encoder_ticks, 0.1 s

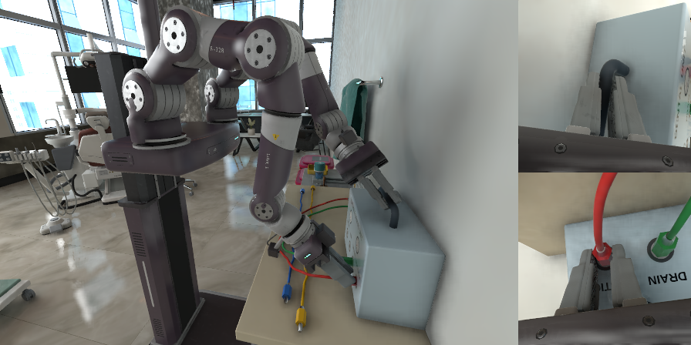R joints 12 53 37 100 -12 -56 -3, 493 -244 62, 73 2 -69, -3 100 0, 18. L joints -32 56 5 88 -31 -25 143, 570 -182 210, 54 -58 -61, -75 -1 -66, 14. Torso joints 806. Base. Camera 427 -665 428, -25 91 -33, 97 25 -3
2187,2652,2469,3182,1915,1407,2013,18,1687,2686,2107,3052,1695,1769,3676,14,806,0,0,2048

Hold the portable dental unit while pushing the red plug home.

2188,2650,2472,3186,1914,1402,2012,31,1685,2680,2113,3060,1712,1761,3668,28,806,0,0,2048
